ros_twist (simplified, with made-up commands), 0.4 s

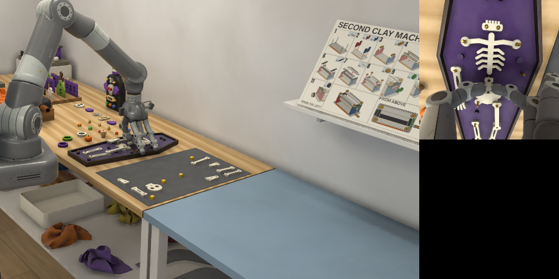R 540 213 28, 0 0 -100, 21 -98 0, 10, tips 0 -19 158, 30 117 164, 0 15 160, -30 111 168. Base. Camera -276 -1666 786, 50 80 -34, 86 -51 7

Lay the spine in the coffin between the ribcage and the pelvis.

twist: {linear: {x: 0.001, y: 0.001, z: -0.014}, angular: {x: 0.00, y: 0.00, z: 0.00}}
gripper: {position: 0.000}
thumb: {thumb_x: 0.000, thumb_y: 0.000, thumb_z: 0.000}
index: {index_x: 0.000, index_y: 0.000, index_z: 0.000}
middle: {middle_x: 0.000, middle_y: 0.000, middle_z: 0.000}
ring: {ring_x: 0.000, ring_y: 0.000, ring_z: 0.000}
cmd_vel: {linear: {x: 0.000, y: 0.000}, angular: {z: 0.000}}
